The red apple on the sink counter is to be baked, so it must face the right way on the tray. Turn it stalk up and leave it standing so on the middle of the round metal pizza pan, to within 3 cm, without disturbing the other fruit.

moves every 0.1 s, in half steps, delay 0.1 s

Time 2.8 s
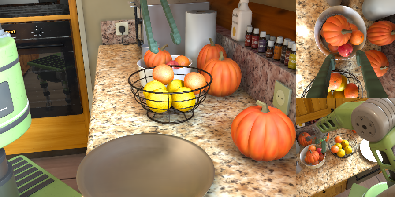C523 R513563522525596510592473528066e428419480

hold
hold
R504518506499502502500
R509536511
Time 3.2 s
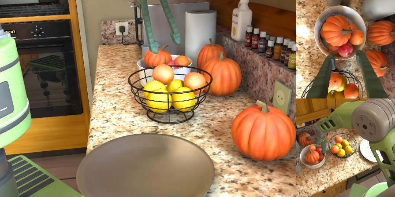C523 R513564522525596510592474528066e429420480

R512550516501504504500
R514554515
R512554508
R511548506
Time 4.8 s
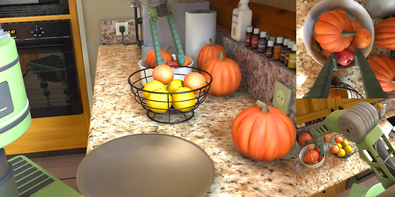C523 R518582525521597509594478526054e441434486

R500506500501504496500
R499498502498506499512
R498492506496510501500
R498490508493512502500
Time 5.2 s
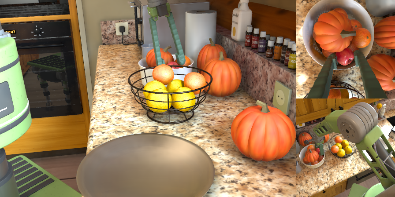C523 R518582526520598506595479523055e440434487

R498494506493508502500
hold
hold
hold
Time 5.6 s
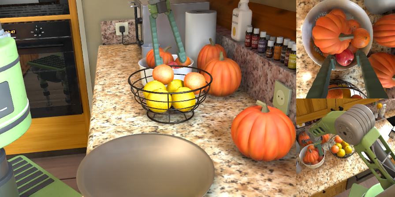C523 R518581527519598502596481520066e440435489

hold
hold
R500506500502500501500
R501512503504498501500
R501518503506498500500
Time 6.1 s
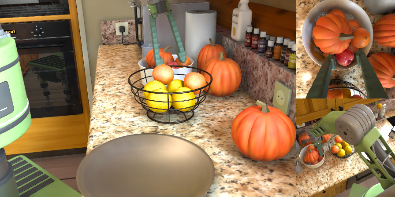C523 R517582527519598503596481520066e440435489

R501518503506500500500
R500514500506500500500
R501510503
R500506500502500501500
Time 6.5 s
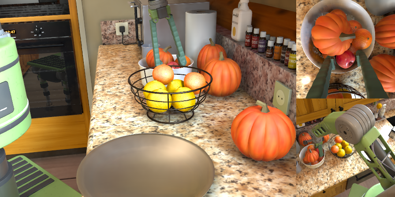C523 R518585527519598507596480520066e442437488

hold
R500500500
hold
R500500500500500500488
hold
R500502500
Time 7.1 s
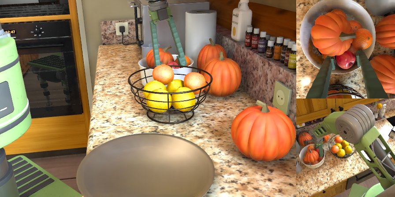C523 R518586527519598508596480519066e442437488

hold
hold
hold
hold
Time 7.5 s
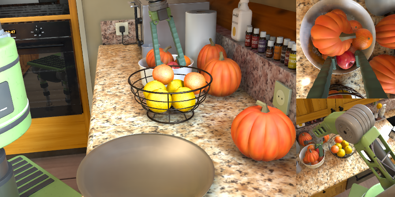C523 R518586527519598508596480519059e442437488

R500500500500500500494
hold
hold
R498488499503500499500
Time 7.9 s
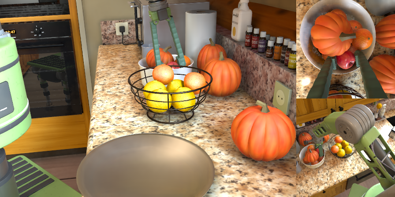C523 R518586527519598508596480519058e442437488

R497478497503500497500
R496470494503500497500
R497470495503500497500
R499472496504500499500
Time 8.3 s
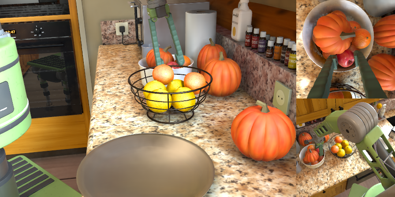C523 R517581526521597510596477519053e439432485

R501482496
R501494498500500500500
hold
hold
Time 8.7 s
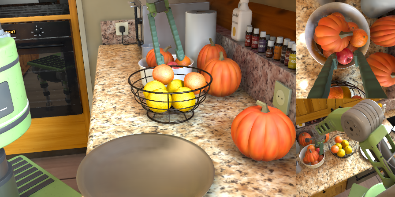C523 R517578526521597512595477519053e438430484

hold
R502510501509500505515
R503516503516500509500
R504512501512498508500
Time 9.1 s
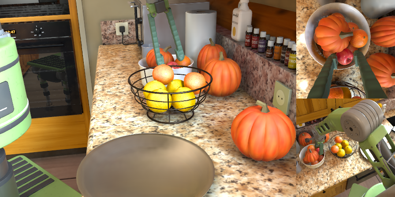C523 R517580526519597515596478518053e441432482

hold
hold
hold
hold
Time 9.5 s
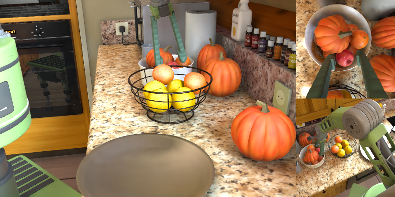C523 R518580526517597519596480518068e442432482

hold
R499508502
R501518503
R501522504
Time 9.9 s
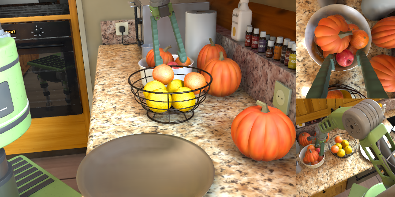C523 R518582526517597519596480518068e442434482

R501520504
R501516503
R501514503
hold
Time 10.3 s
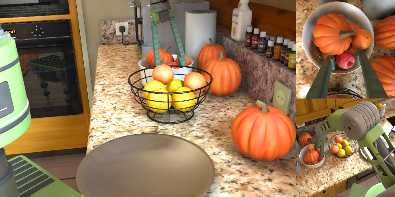C523 R518586527517597519596480518068e444436483

hold
hold
hold
R500500500500500500486
hold
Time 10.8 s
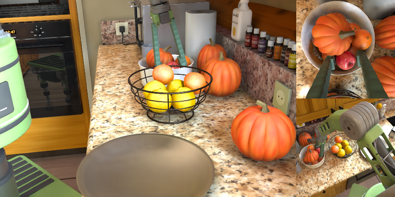C523 R518586527517597519596480518068e444436483

R500502500
hold
hold
hold
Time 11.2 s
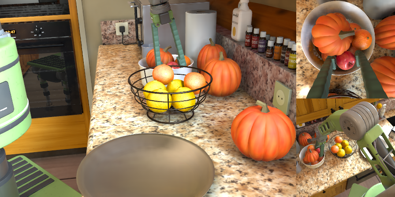C523 R518586527517597519596480518060e444436483

hold
hold
R500500500500500500492
hold
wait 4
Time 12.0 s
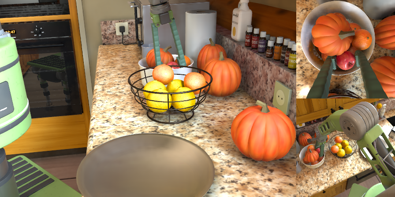C523 R518587527517597519596480518060e444436483

hold
R502494501499498496500
R504490501498494493500
R504488501499492491500
R506488502499494491500
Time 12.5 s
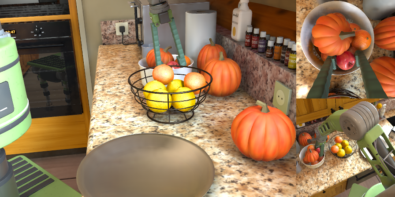C523 R518585528519596519595477521059e443435484

R506486502498494493500
R503486503496492492500
R505486504499494491500
R505486504499494491500
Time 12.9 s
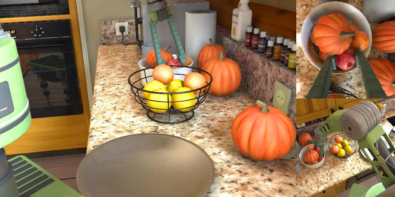C523 R519583528525595518592471527059e440432484

R506488502498492493500
R506488502496492492500
R506482500498494493500
R506472496498496493500
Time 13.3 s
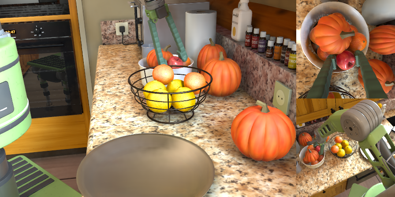C523 R521581528529594518588466532059e439430484

R507456485497500497500
R507446479497502501500
R507448479497502503500
R505460485497502503500
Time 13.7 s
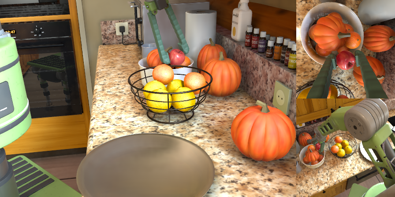C523 R522571525531594516588465533059e435425480

R502478492
R501494496
hold
hold
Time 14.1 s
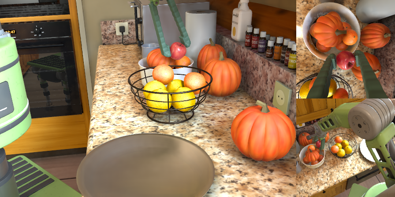C523 R523567523530594515588467533059e434424480

R489486488499498502500
R479474474499496504500
R467460454499492504500
R459454438498490506500
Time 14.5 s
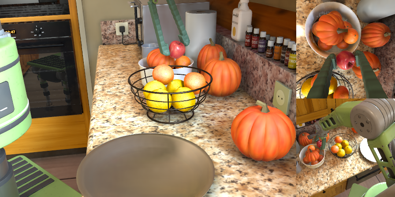C523 R520563519528595515588468535059e430419476

R455454425498488508500
R458458415496488507500
R464468409498488506500
R467476405499488504500
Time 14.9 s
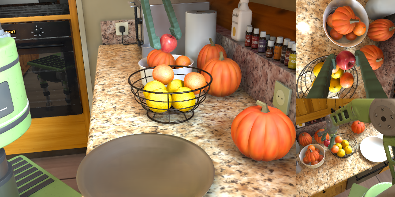C523 R511554503524596517586471543059e422410464

R471486400499488504500
R476492400499488504500
R480498399501488503500
R480504399501488503500
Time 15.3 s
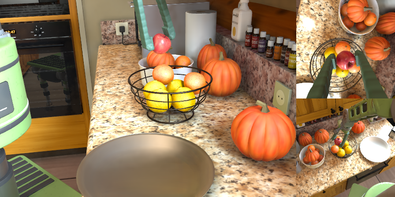C523 R504551481520596520582472550059e417406453

R483508398500488500500
R482512400501488498500
R482516400501490496500
R482520400499490496500
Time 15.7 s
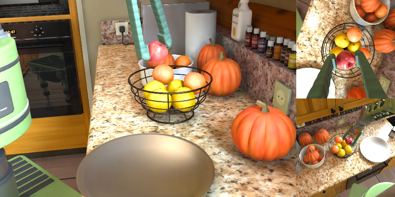C523 R501553462519595524577471556059e417405445

R483524402500490494500
R483528404501490492500
R485532403501490492500
R485536403501490492500
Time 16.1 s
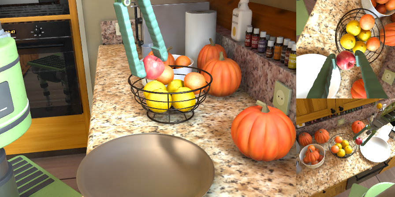C523 R497559438523593528570465562059e419408430

R488542408499490489500
R487546410497492489500
R488552414495492488500
R489558417494492486500
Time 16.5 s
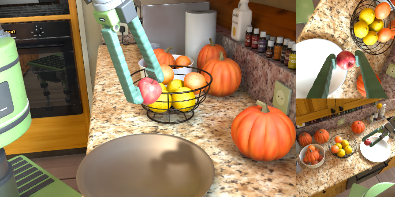C523 R494567420527591530564459565059e422412420

R490564419495494484500
R492564422495494484500
R493562430494494486500
R493560443493496489500
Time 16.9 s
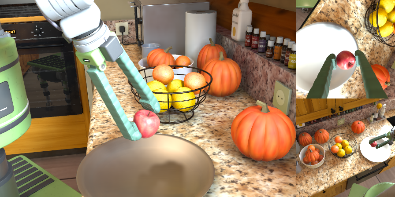C523 R492582400537588530554453570059e426425400

R496558465496498494500
R499552485497500497500
R501540498
R499526502
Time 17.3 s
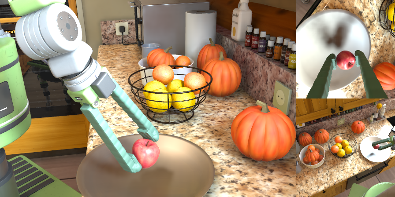C523 R491593394540587529551453572059e429432394

R500518500500500500500
R500516500
hold
R498504499
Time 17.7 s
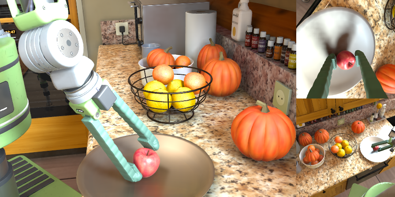C523 R491598394541587529551452572059e432436392

hold
hold
R500502500499500502513
R500500500
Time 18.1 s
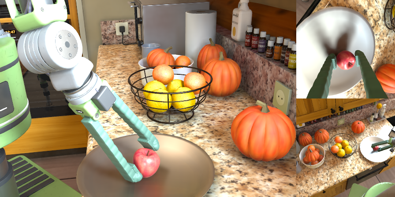C523 R491598394541587529551452572059e432436392

hold
R498498499
R494486494
R489470490500500500524
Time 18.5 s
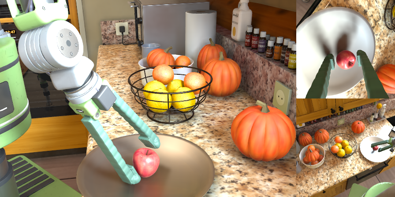C523 R491597393540587528551453572072e431435393

R485460487
R485452487
R485436487
R482422484
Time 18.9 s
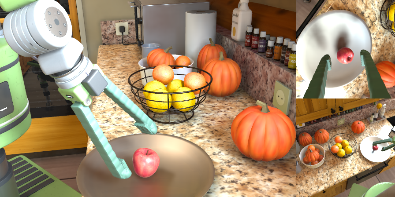C523 R488586390541587528551453572095e424426395

R480418483
R484424484
R489442488
R492462493
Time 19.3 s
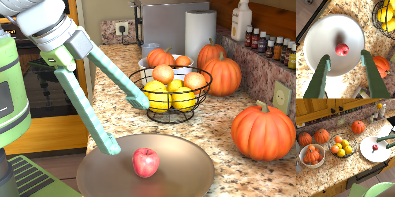C523 R484570387541587528551453572095e414416400

R497482497
hold
R503500499
hold
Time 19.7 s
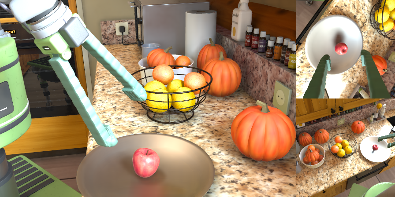C523 R483567387540587528551453572095e412415401

R500500500
hold
hold
hold
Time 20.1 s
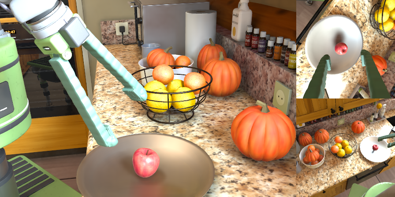C523 R483567386540587529551453572095e413415401

hold
hold
hold
hold
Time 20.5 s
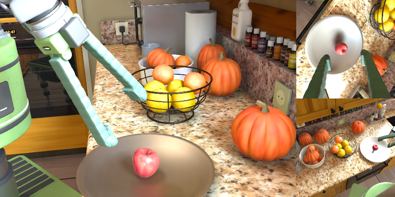C523 R483567386540587529551453572095e413415401

done
